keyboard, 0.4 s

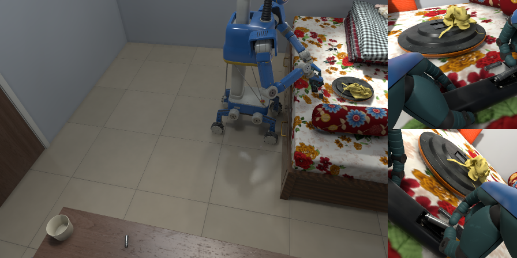R 860 1398 1684, 12 99 -2, 97 -12 -22, 0, tips 17 36 106, 19 56 108, 6 45 63. L 882 1416 1795, -16 79 -59, -96 1 27, 27, tips 20 -17 124, 15 -73 125, 6 -46 63. Base. Camera 1429, -5 73 68, 100 6 0

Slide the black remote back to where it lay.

R> a1 r16 x1 L> x15
